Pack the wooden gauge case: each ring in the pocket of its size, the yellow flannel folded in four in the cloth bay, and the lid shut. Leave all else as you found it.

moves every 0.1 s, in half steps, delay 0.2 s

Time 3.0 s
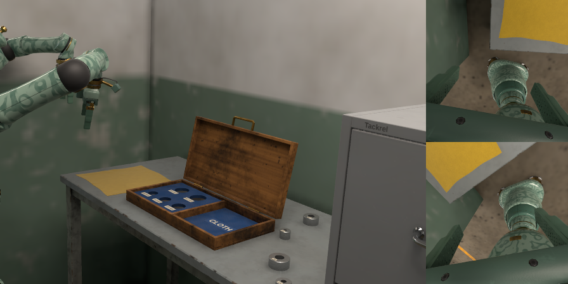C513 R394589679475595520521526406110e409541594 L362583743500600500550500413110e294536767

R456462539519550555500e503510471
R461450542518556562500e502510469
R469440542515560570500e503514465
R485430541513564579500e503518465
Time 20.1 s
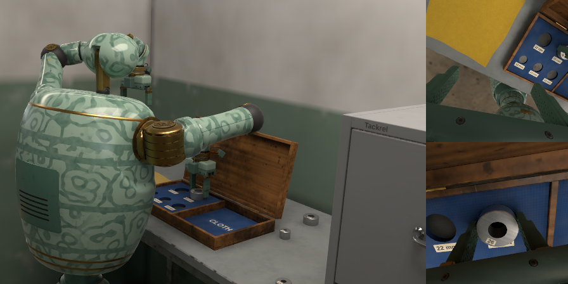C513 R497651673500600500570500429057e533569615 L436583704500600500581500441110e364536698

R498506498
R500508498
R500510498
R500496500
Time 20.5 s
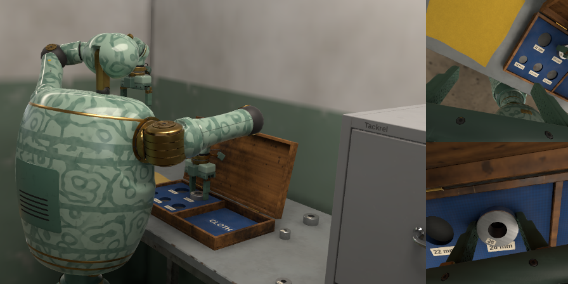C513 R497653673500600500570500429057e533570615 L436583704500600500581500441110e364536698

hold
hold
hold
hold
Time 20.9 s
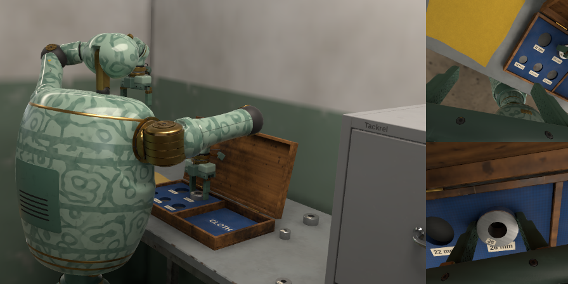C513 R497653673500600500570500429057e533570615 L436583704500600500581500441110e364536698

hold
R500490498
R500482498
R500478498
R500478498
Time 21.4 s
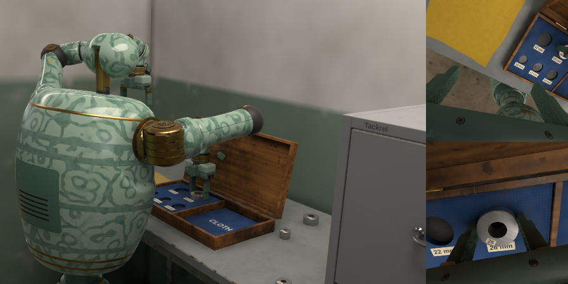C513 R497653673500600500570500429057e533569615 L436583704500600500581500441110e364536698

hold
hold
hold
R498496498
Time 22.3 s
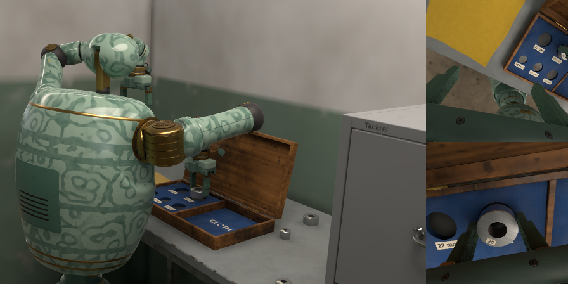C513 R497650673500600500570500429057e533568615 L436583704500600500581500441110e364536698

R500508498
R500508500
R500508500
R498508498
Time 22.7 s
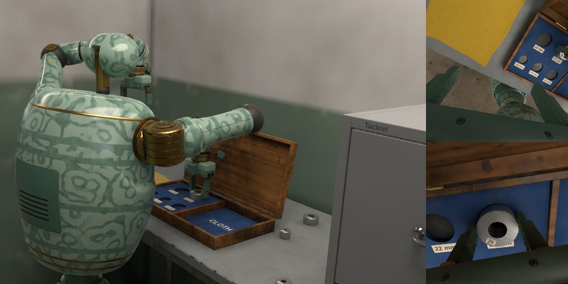C513 R497652672500600500570500429057e533569615 L436583704500600500581500441110e364536698

R498506498
R498508498
R500496500500500500500
R500496498
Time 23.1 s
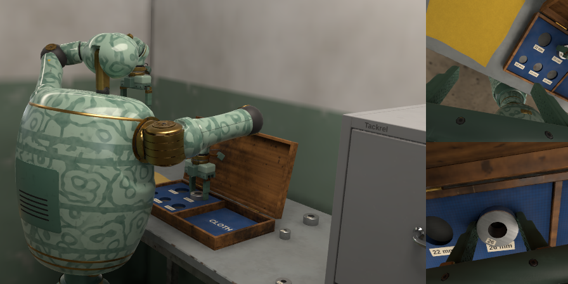C513 R497653673501600500570499429057e532570615 L436583704500600500581500441110e364536698

hold
R498496498500500502500
hold
hold
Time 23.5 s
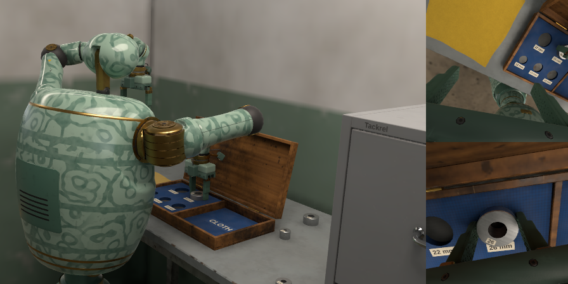C513 R497653673501600499570499429057e533570615 L436583704500600500581500441110e364536698

R500500498500500500513
hold
hold
hold
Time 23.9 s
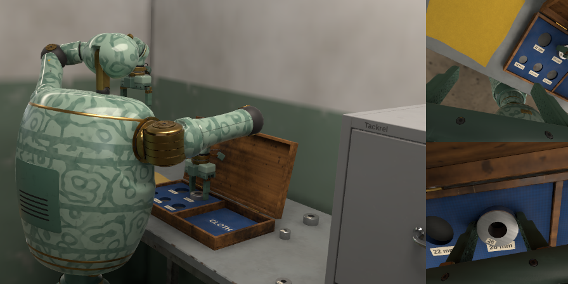C513 R497653673500600500570500429069e533570615 L436583704500600500581500441110e364536698

R500494498
R500476498
R501458496
R510446486502496500500
R523448469504488499500
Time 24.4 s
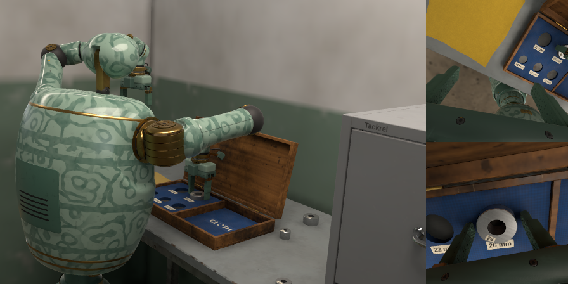C513 R497650672500600500570500429070e533567614 L436583704500600500581500441110e364536698

R539464448506476499500
R550484431506468499503
R559496424506464499500
R560498419508462499500
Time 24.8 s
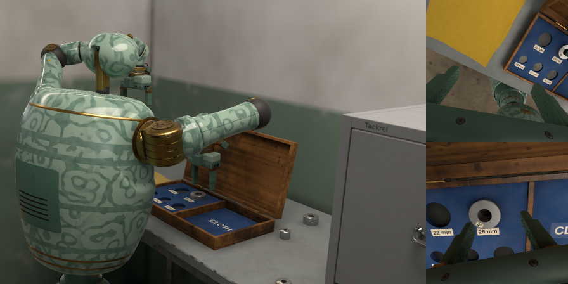C513 R504641664501600503578502438070e542563601 L436583704500600500581500441110e364536698

R560500417508462499500
R562502417508462499500
R562502419506462497500
R562500419506462497500
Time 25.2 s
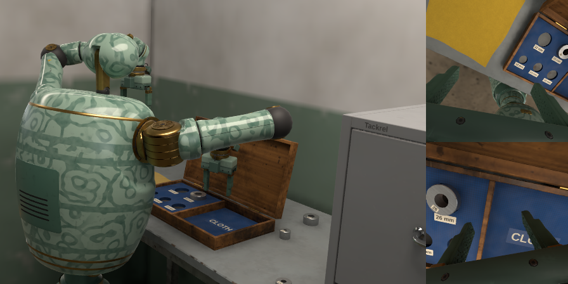C513 R515641649499600509591504459073e550566584 L436583704500600500581500441110e364536698

R560500419507464497500
R560502417507464497503
R562502417506462497500
R562500419506462499500
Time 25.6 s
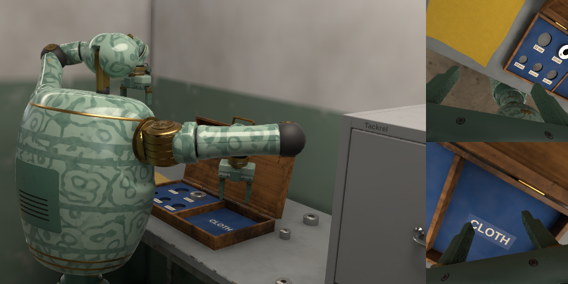C513 R528641632497599514599505486073e554571557 L436583704500600500581500441110e364536698

R560500421508464499500
R559500426507464497500
R559500436507462497500
R562500450507462497503
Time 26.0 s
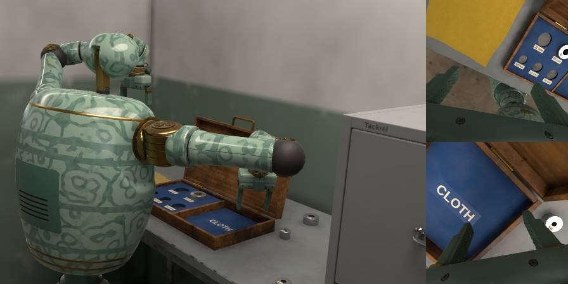C513 R543641613493598520598504517076e546577527 L436583704500600500581500441110e364536698

R563500468507462497500
R564500486506466497500
R578500512502480498500
R589500538
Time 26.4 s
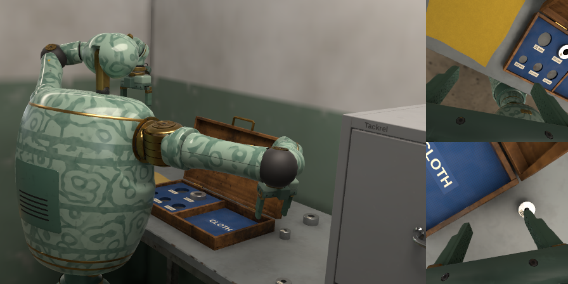C513 R555641604488597523591501541079e543578521 L436583704500600500581500441110e364536698

R585502563e538484584
R576500579e537482601
R571498586
R568500589
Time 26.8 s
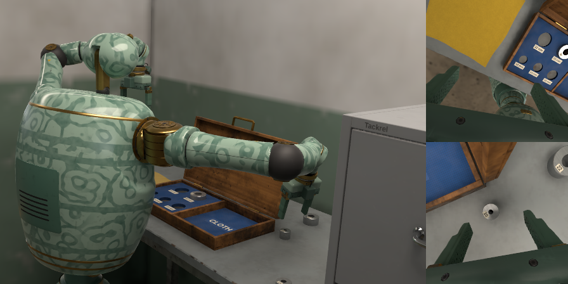C513 R574642613486596522587501549079e551575539 L436583704500600500581500441110e364536698

R565500587
R558500583
R544500563
R531500543
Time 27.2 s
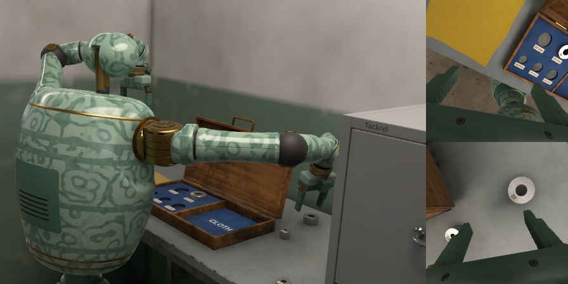C513 R587642629486596522587501549079e554575557 L436583704500600500581500441110e364536698

R514498522
hold
R500498500
hold
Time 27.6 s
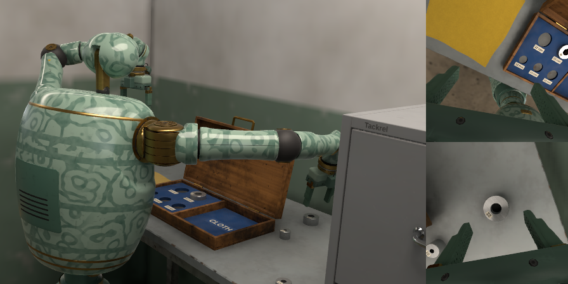C513 R594642639486596523587501549079e554577572 L436583704500600500581500441110e364536698

R500502500
R497514505
R493528507
R490540510e498510511
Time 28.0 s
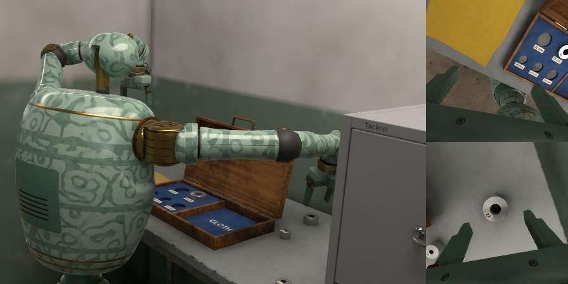C513 R594642639487597523587500549079e554577572 L436583704500600500581500441110e364536698

R490546512
R492540512
R495534507
R496528503500500498500
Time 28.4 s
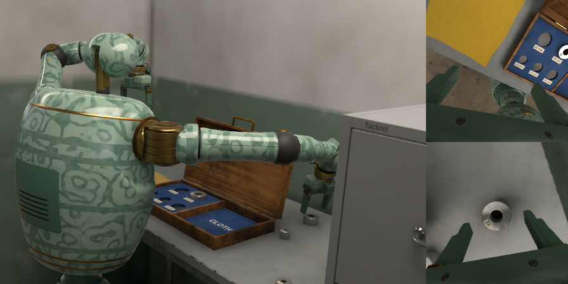C513 R592650641487597523587500549079e553580575 L436583704500600500581500441110e364536698

R498522502
R498512500
hold
hold
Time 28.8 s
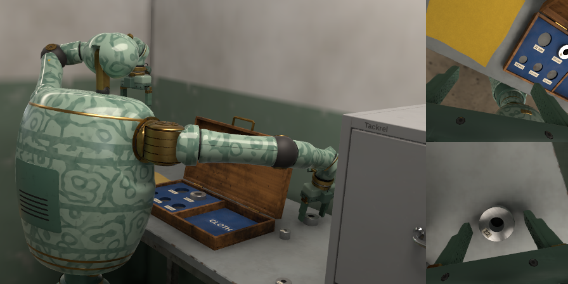C513 R592657643488597522587500549079e553584577 L436583704500600500581500441110e364536698

R500500498500500500460
R500500500500500500460
R498498500500500500467
hold
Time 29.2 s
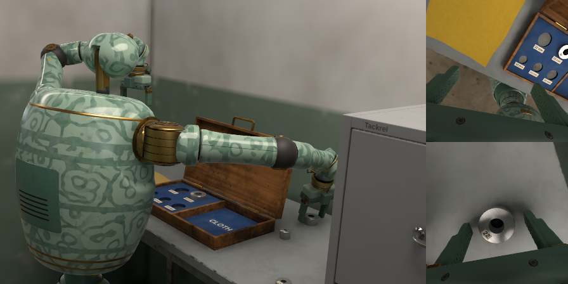C513 R591657642488597522587500549071e553584577 L436583704500600500581500441110e364536698

hold
hold
R500498500
hold
hold
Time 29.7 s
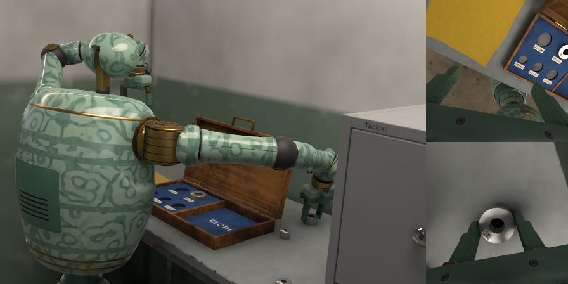C513 R591658643488597522587500549052e553584577 L436583704500600500581500441110e364536698

R501478496
R500456492
R494436481
R481428463
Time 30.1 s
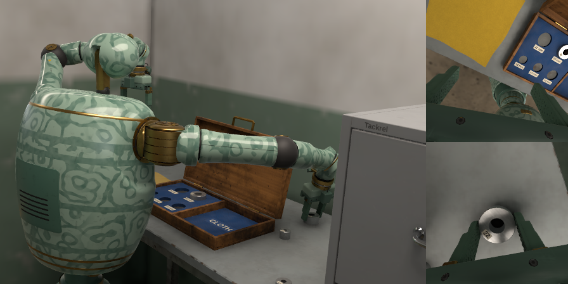C513 R592655642488597522587500549052e553583577 L436583704500600500581500441110e364536698

R464444440
R449466422502500502500e502474390
R439480412e492486383
R436484410e483498387
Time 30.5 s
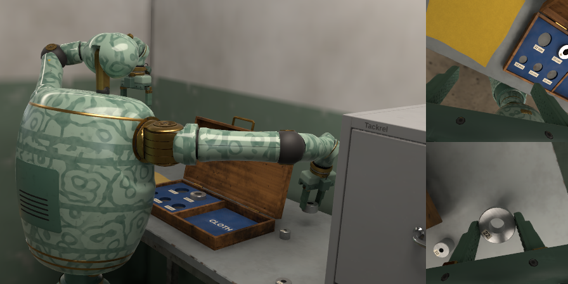C513 R585642630489597523587499549052e554575556 L436583704500600499581500441110e364536698

R434484411e476502395
R430486411
R422486423
R413484439500502502500
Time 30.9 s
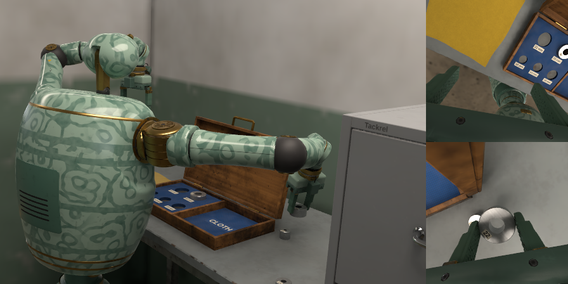C513 R572640611489597523587499549052e549576532 L436583704500600499581500441110e364536698

R405486473500512502500
R402490508498522502500
R407492544498526502500
R417494567500526502500
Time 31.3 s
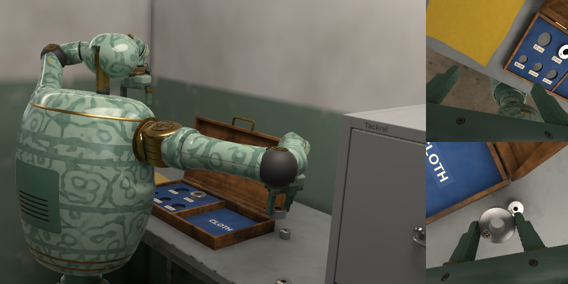C513 R553637605491597524591499541052e543578521 L436583704500600500581500441110e364536698

R425496579503524504500
R429496585501524504500e538474593
R431496586500524502500e534470605
R433494586502524500500
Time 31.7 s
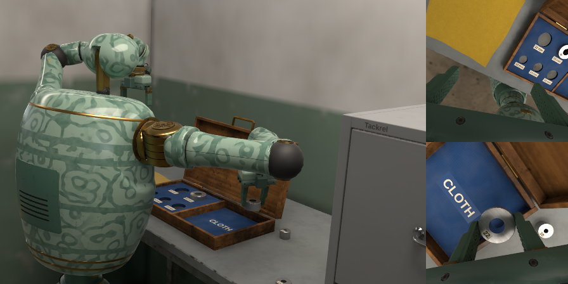C513 R538637619494597525597500525052e548576530 L436583704500600500581500441110e365536698

R431496584502524502500
R431496584500524502500
R433496586500524502500
R433496588500524500500
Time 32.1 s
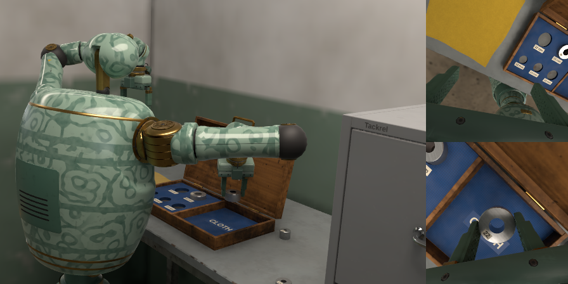C513 R524637637498597526600500507052e554571554 L436583704500600500581500441110e365536698

R433496586502524502500
R433496586502522502500e462474619
R433496586502522500500e451476617
R433494586500524500500
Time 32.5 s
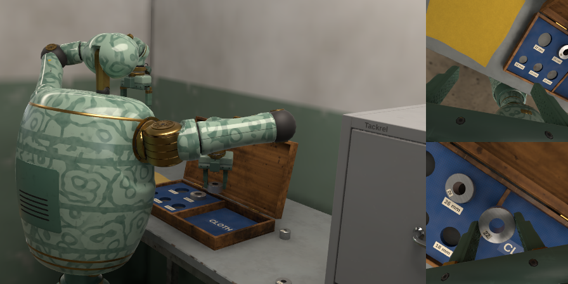C513 R509637656503597526599500489052e551566581 L436583704500600500581500441110e365536698

R433494586500524502500
R433496586502524502500
R434498584502524500500
R438502579502524500500
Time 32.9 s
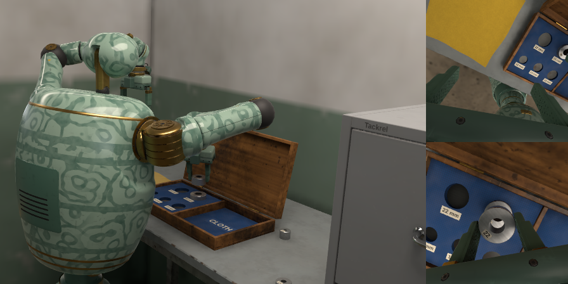C513 R493637676508597524595500469052e535562610 L436583704500600500581500441110e364536698

R451518564502522500500
R466532545502520500500
R482538524502516502500
R494536509502512502500
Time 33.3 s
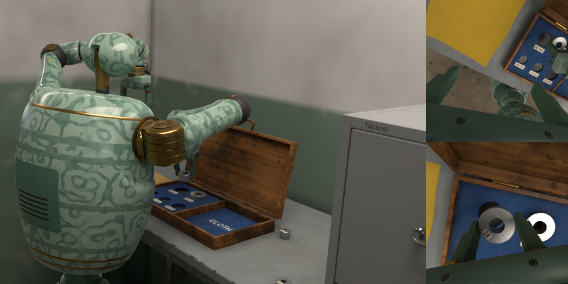C513 R483640689512597523589499455052e524563622 L436583704500600500581500441110e364536698

R500522502
hold
hold
hold
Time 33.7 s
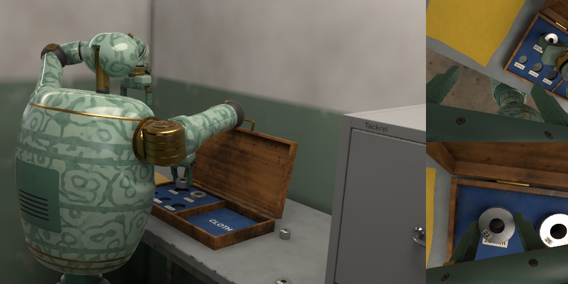C513 R482646691513596523586501449052e519568626 L436583704500600500581500441110e364536698

R500500498
R500504498
R497508496
R497508496
R498508498
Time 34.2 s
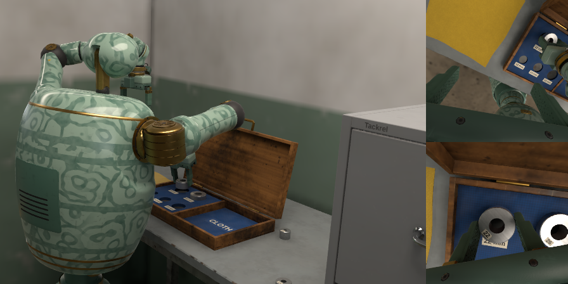C513 R482648691513596523586501449052e519569626 L436583704500600500581500441110e364536698

R498508498
R500508498
R500508498
R500508498
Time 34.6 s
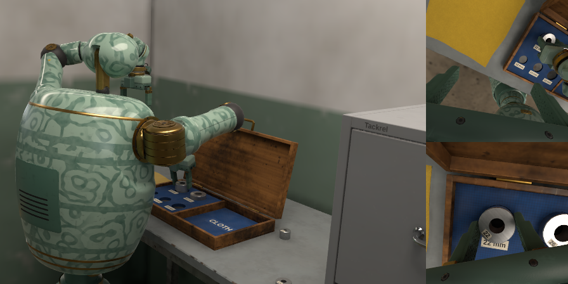C513 R481650691513596523586501449052e519570627 L436583704500600500581500441110e364536698

R500508500
R500508500
R498508498
R498508498
